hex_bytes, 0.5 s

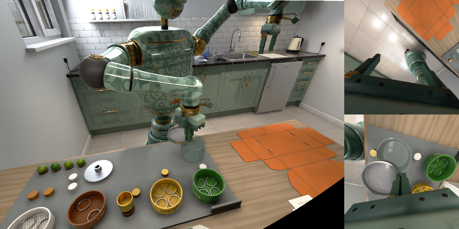R 59 401 487, 0 100 0, 64 0 -77, 3. L 497 134 884, 0 100 0, -76 0 -64, 110. Base. Camera 1366, -1 51 86, 100 2 0

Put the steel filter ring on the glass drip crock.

8C98BF81D800800800FFE800800800800800800000800800800
